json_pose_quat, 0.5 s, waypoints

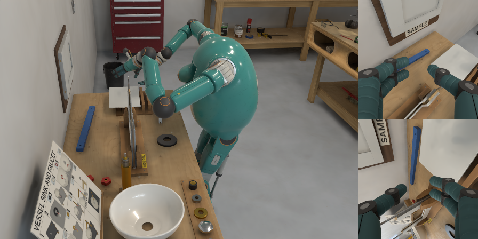R 420 -228 188, 70 50 -51, -50 -18 -85, 37, tips 0 -27 145, 12 26 147, -12 26 147. L 499 56 353, 65 -48 -59, -59 -80 0, 29, tips 0 24 145, 12 -22 146, -12 -22 146. Base. Camera 299 1714 1069, -6 -86 -51, -100 5 3
{"right": {"position": [0.420, -0.228, 0.188], "rotation": [0.454, -0.743, 0.451, -0.192], "gripper": 0.037, "thumb": [0.000, -0.027, 0.145], "index": [0.012, 0.026, 0.147], "middle": [-0.012, 0.026, 0.147]}, "left": {"position": [0.499, 0.056, 0.353], "rotation": [0.143, 0.846, -0.278, 0.431], "gripper": 0.029, "thumb": [0.000, 0.024, 0.145], "index": [0.012, -0.022, 0.146], "middle": [-0.012, -0.022, 0.146]}, "base": [0.000, 0.000, 0.000]}

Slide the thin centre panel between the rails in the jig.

{"right": {"position": [0.400, -0.281, 0.114], "rotation": [0.478, -0.735, 0.442, -0.192], "gripper": 0.036, "thumb": [0.000, -0.027, 0.146], "index": [0.012, 0.027, 0.147]}, "left": {"position": [0.537, -0.073, 0.307], "rotation": [0.113, 0.875, -0.240, 0.406], "index": [0.012, -0.023, 0.146], "middle": [-0.012, -0.023, 0.146]}}
